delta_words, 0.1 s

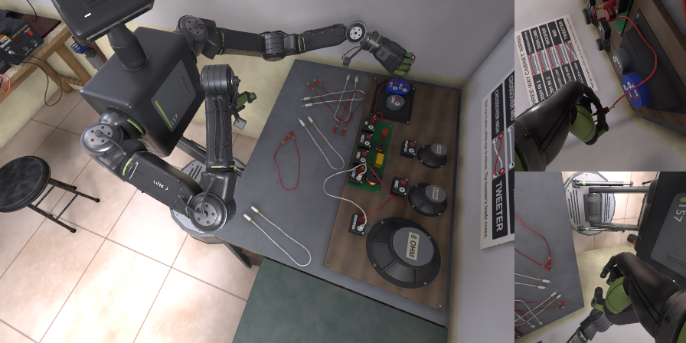R -80 590 549, 58 57 59, -72 70 4, 10, tips 17 29 106, 18 65 107, 6 44 74, -10 40 66, -21 39 60. L 472 668 747, 90 40 15, -15 -1 99, 0, tips 19 -35 106, 19 -56 109, 7 -45 64, -10 -42 57, -22 -41 52. Base. Camera 807, -8 88 46, 100 9 0

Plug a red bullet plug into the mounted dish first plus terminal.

R right 0 tipaway 0 open 1i500501500m499500500r500500500l500500500 L left 1 down 7 near 1 tipright 2 close 1t501496498i501504498m500500500r500500500l500500500 B500500500
